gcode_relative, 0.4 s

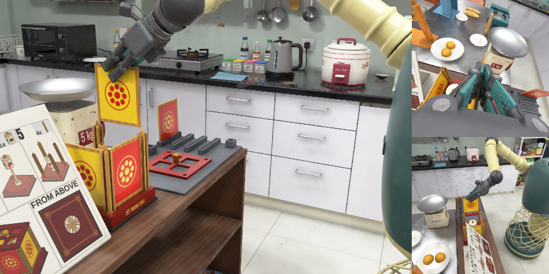R 783 168 315, 78 -3 -63, -3 -100 0, 3. Base. Camera 209 947 468, 38 -87 -31, -91 -41 1

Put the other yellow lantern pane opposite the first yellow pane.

G91 G1 X0.1 Y0.1 Z-18.0 A0.0 B0.0 C0.0 S0.1
